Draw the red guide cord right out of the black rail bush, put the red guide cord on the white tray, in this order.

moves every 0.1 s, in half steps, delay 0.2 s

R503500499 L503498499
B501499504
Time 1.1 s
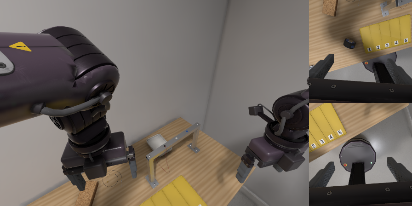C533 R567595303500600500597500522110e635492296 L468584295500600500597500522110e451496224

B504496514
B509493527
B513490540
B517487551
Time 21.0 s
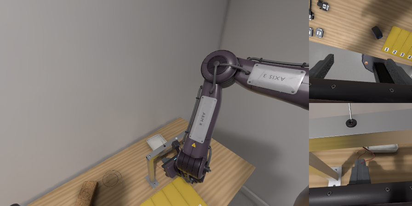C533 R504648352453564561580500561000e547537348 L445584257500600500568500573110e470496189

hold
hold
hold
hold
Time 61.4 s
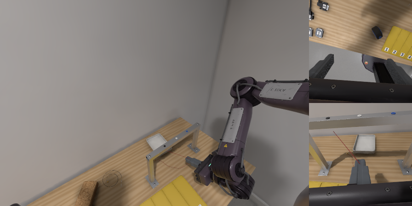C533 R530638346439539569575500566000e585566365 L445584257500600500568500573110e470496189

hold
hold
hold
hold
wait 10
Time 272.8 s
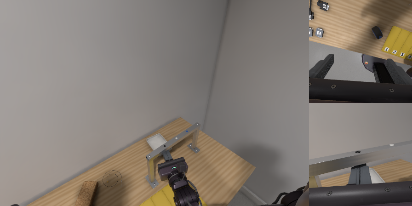C533 R504629355470496595595501530000e596613286 L445584257500600500568500573110e470495189

hold
hold
hold
hold
hold
hold
hold
hold
hold
hold
hold
hold
hold
hold
hold
hold
hold
hold
hold
hold
hold
hold
hold
hold
hold
hold
hold
hold
hold
hold
hold
hold
hold
hold
hold
hold
hold
hold
hold
hold
hold
hold
hold
hold
hold
hold
R504512501
hold
hold
hold
hold
hold
hold
hold
hold
hold
hold
hold
hold
hold
hold
hold
hold
hold
hold
hold
hold
hold
hold
hold
hold
hold
hold
hold
hold
hold
hold
hold
hold
hold
hold
R504512501
hold
hold
hold
hold
hold
hold
hold
hold
hold
hold
hold
hold
hold
hold
hold
hold
hold
hold
hold
hold
hold
hold
hold
hold
hold
hold
hold
hold
R504512501
hold
hold
hold
hold
hold
hold
hold
hold
hold
hold
hold
hold
hold
hold
hold
hold
hold
hold
hold
hold
hold
hold
hold
hold
hold
hold
hold
R504514501
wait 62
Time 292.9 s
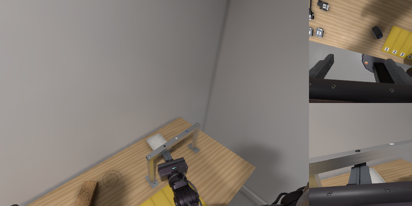C533 R504629355470496595596501530000e596613286 L445584257500600500568500573110e470495190

hold
hold
hold
hold
hold
hold
hold
hold
hold
hold
hold
hold
hold
hold
hold
hold
hold
hold
hold
hold
hold
hold
hold
R504514501
hold
hold
hold
hold
hold
hold
hold
hold
hold
hold
hold
hold
hold
hold
hold
hold
hold
hold
hold
hold
hold
hold
hold
hold
hold
hold
hold
hold
hold
hold
hold
hold
hold
hold
hold
hold
hold
hold
hold
hold
hold
hold
hold
hold
hold
hold
hold
hold
hold
hold
hold
hold
hold
hold
hold
hold
hold
hold
hold
hold
hold
hold
hold
hold
hold
hold
hold
hold
hold
R504514501
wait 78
R504514501
hold
hold
hold
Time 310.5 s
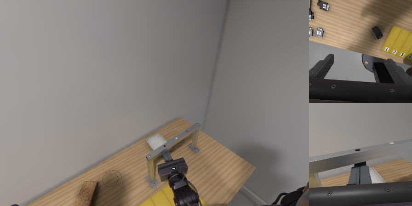C533 R504630355470496595596501530000e595613286 L445584257500600500568500573110e470495189

hold
hold
hold
hold
hold
hold
hold
hold
hold
hold
hold
hold
hold
hold
hold
hold
hold
hold
hold
hold
hold
hold
hold
hold
hold
hold
hold
hold
hold
hold
hold
hold
hold
hold
hold
hold
hold
hold
hold
hold
hold
hold
hold
hold
hold
hold
hold
hold
hold
hold
hold
hold
hold
hold
hold
hold
hold
hold
hold
hold
hold
hold
hold
hold
hold
hold
hold
hold
hold
R504514501
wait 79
R504514501
hold
hold
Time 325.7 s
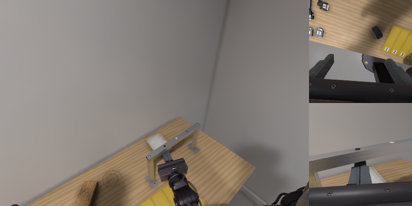C533 R504630355470496595596501530000e595613285 L445584257500600500568500573110e470495189

hold
hold
hold
hold
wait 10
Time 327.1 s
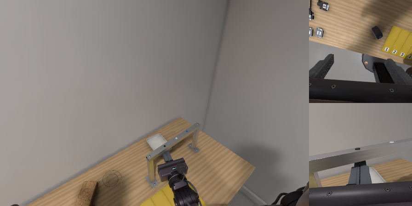C533 R504630355470496595596501530000e595613285 L445584257500600500568500573110e470495190

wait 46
Re499502508
hold
hold
hold
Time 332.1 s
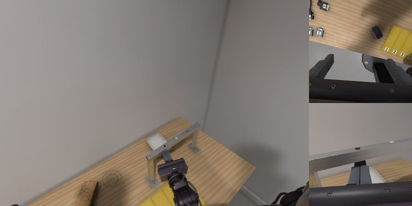C533 R504630355470496595596501530000e595613287 L445584257500600500568500573110e470495189

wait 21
R504514501
hold
hold
hold
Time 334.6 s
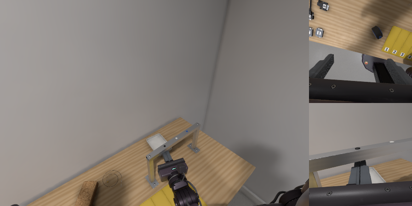C533 R504630356470496595596501530000e595613287 L445584257500600500568500573110e470495189

hold
hold
hold
hold
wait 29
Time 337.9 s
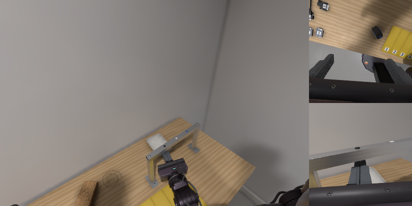C533 R504630356470496595596500530000e595613287 L445584257500600500568500573110e470495189

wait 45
R504514501
hold
hold
hold
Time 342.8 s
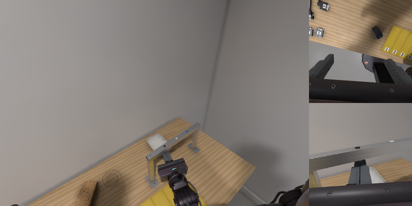C533 R504630356470496595596501530000e595613287 L445584257500600500568500573110e470495189

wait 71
R504514499
hold
hold
hold
hold
hold
hold
hold
hold
hold
hold
hold
hold
hold
hold
hold
hold
hold
hold
hold
hold
hold
hold
hold
hold
hold
hold
hold
hold
hold
hold
hold
hold
hold
hold
hold
hold
hold
hold
hold
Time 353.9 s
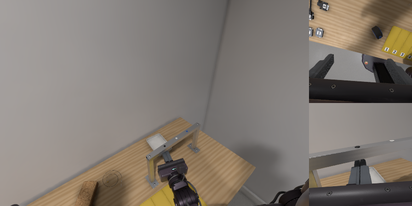C533 R504631356470496595596501530000e595613287 L445584257500600500568500573110e470495189

hold
hold
hold
hold
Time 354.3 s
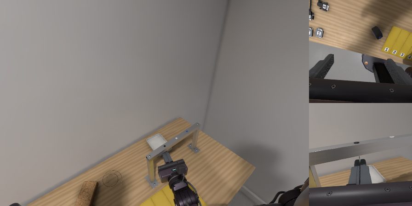C533 R504633356470497595596500530000e595613286 L445584258500600500568500573110e470496189

hold
hold
hold
hold
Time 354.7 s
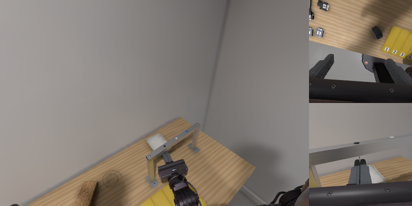C533 R504633355470497595595500530000e595613286 L445584257500600500568500573110e470496189

hold
hold
hold
hold
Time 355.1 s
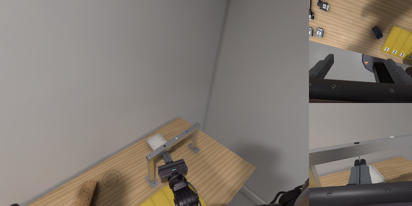C533 R504633355470497595595500530000e595613286 L445584257500600500568500573110e470496189

hold
hold
hold
hold
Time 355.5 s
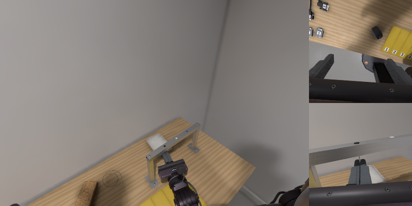C533 R504633355470497595595500530000e595613286 L445584257500600500568500573110e470496189

hold
hold
hold
hold
hold
hold
hold
hold
hold
hold
hold
hold
hold
hold
hold
hold
hold
R502500501
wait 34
R504498501
hold
hold
hold
R510498489500488500500
R519496477498476499500e573502504
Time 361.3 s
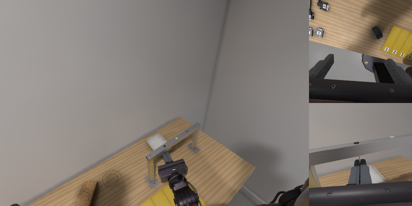C533 R504633356470497595595500530000e595613286 L445584257500600500568500573110e470496189

R526496469498470499500e592498511
R527494465498464499500e598494530
R524490468497464497500
R518484472496464494500
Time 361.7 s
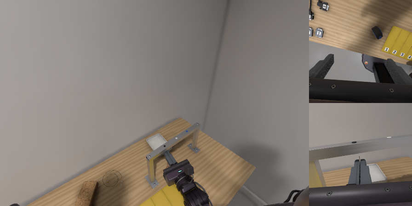C533 R508632350453499588588500547000e615613290 L445584257500600500568500573110e470496189

R512476479493466491500
R507468486492468487500
R503462492491468482500
R499458496491470482500
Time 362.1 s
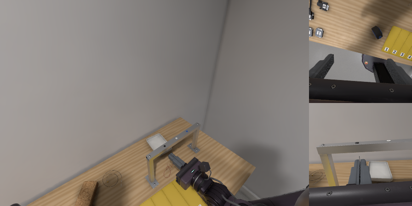C533 R511628345431506573573498569000e633608301 L445584257500600500568500573110e470496189

R499458497489470482500
R499460497489470482500
R501458498489470482500
R501456496489470482500
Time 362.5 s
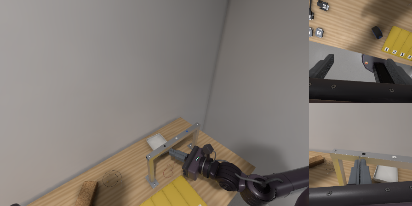C533 R510619343418522553554495584000e643599317 L445584257500600500568500573110e470496189

R502452494489470482500
R502446494492470480500
R502440494492470480500e498406603
R504434495489472482500e483398604
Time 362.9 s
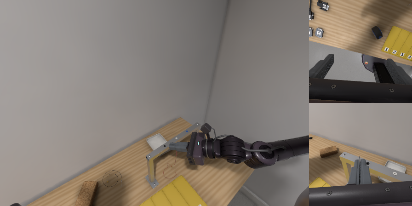C533 R510607342413540529529495595000e648584337 L445584257500600500568500573110e470496189

R506424500489476482500e471414585
R508412503491478482500
R509404503494482485500
R509398503495488490500
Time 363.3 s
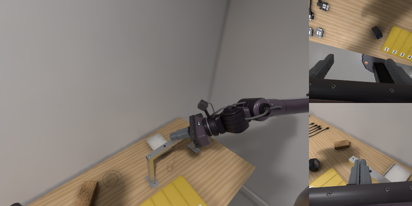C533 R511593342415552512512498599000e642566355 L445584258500600500568500573110e470496189

R508394503496494494500
R505394504498496495500
R503396503499494496500
R504396501498494495500e439450536
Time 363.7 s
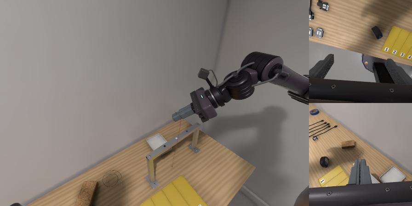C533 R513568344419558505505499600000e630561364 L445584257500600500568500573110e470496189

R504396499498494495500e453426530
R506394500499494496500e467416522
R506398502e476416515
R505400504499496497500e488412504 Le499500504
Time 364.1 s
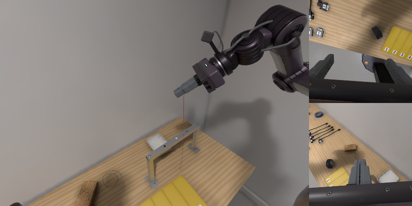C533 R514545345421561502502500600000e621546370 L445584258500600500568500573110e470495189

R507402505499496496500e494410498
R507402505501496496500e497410490
R506416502501496498500e503424486
R506440502e505448487
